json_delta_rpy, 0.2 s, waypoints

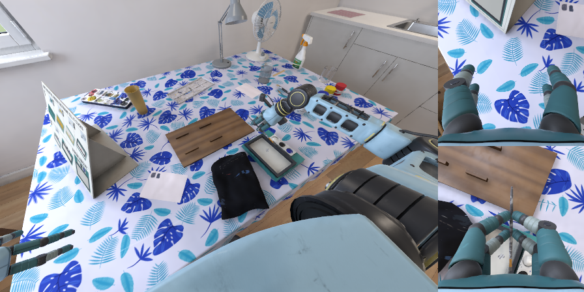R 473 -396 108, 46 26 -85, 50 -87 1, 0, tips 19 -7 130, 19 9 130, -19 8 130, -19 -9 131. L 351 360 122, 46 -21 -86, -42 -91 0, 112, tips 19 66 131, 19 -66 131, -19 -66 131, -19 66 131. Base. Head -26 52. Camera 119 -34 566, 55 -27 -79, -44 -90 0

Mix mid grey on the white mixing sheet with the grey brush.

{"right": {"position": {"x": 3.9, "y": 37.5, "z": -7.7}, "rotation": {"roll": 0.3, "pitch": -0.1, "yaw": 0.1}, "thumb": {"thumb_x": 0.0, "thumb_y": 9.3, "thumb_z": -4.0}, "index": {"index_x": 0.0, "index_y": -17.9, "index_z": -9.0}, "middle": {"middle_x": 0.0, "middle_y": -18.2, "middle_z": -9.2}, "ring": {"ring_x": 0.0, "ring_y": 18.1, "ring_z": -9.0}}, "left": {"position": {"x": 0.2, "y": 0.1, "z": -0.1}}}
